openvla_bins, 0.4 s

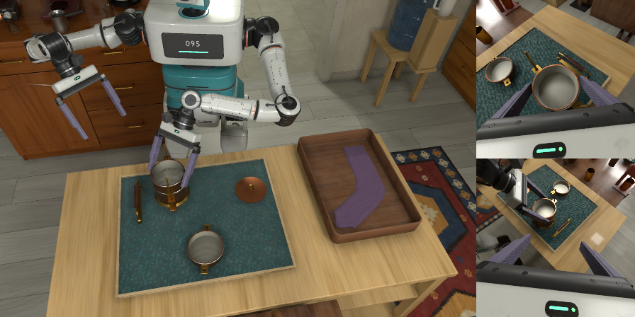R -414 -108 1166, 42 83 38, -68 56 -47, 128. L -228 53 1222, -32 91 24, -87 -39 32, 122. Base. Camera 1086, 0 -64 -77

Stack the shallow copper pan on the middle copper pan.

128 128 128 128 128 128 255 131 116 122 128 128 128 255 128 128 128
